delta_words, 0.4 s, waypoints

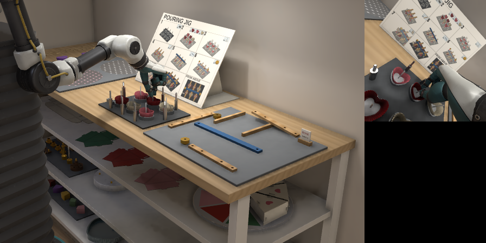R -95 587 1692, 7 100 4, 69 -8 72, 0, tips 15 38 125, 16 53 126, 6 44 70, -10 41 62, -21 39 57. Base. Camera 1447, 1 38 92, 100 -1 0

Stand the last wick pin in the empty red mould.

R right 0 open 2t500494500i499507500m500500500r500500500l500500501 B500500500
